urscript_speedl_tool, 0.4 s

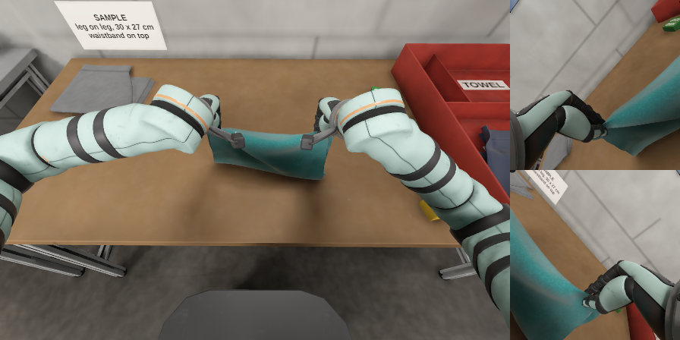R 141 370 348, 0 98 21, -2 -21 98, 0, tips 13 28 105, 18 41 105, 3 41 105. L -86 366 352, 0 97 22, -3 22 -97, 0, tips 13 -29 105, 18 -40 105, 4 -43 106. Base. Head 0 49. Camera 1342, 0 84 55, 100 0 0

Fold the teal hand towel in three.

speedl(in_tool([-0.003, 0.101, -0.076, -0.19, -0.01, 0.00]), a=5) # right
rq_move(255) # right
set_thumb([0.000, 0.000, 0.000]) # right
set_index([0.000, 0.000, 0.000]) # right
set_middle([0.000, 0.000, 0.000]) # right
speedl(in_tool([-0.004, -0.102, -0.072, 0.17, -0.01, 0.00]), a=5) # left
rq_move(255) # left
set_thumb([0.000, 0.000, 0.000]) # left
set_index([0.000, 0.000, 0.000]) # left
set_middle([0.000, 0.000, 0.000]) # left
set_base([0.000, 0.000, 0.000])
set_head([0.00, 0.00])
